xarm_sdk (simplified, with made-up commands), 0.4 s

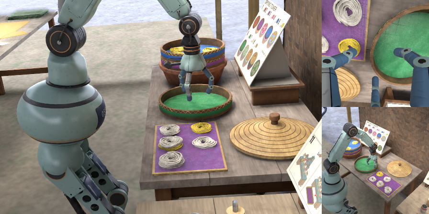R 432 -74 115, 0 0 -100, 36 93 0, 89, tips 0 -52 147, 46 26 146, -45 26 146. Base. Camera 387 -1579 690, -5 92 -38, 100 2 -8
arm.set_servo_cartesian([432.1, -74.0, 115.3, 179.8, -0.2, 158.9])
arm.set_gripper_position(531)
arm.move_thumb(0.0, -52.4, 146.6)
arm.move_index(45.5, 25.9, 146.5)
arm.move_middle(-45.3, 26.1, 146.4)
base.move(0.0, 0.0, 0.0)

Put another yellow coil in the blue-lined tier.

arm.set_servo_cartesian([444.0, -147.3, 70.2, 179.8, 0.0, 161.8])
arm.move_thumb(0.0, -52.6, 146.6)
arm.move_index(45.7, 26.1, 146.5)
arm.move_middle(-45.7, 26.0, 146.4)
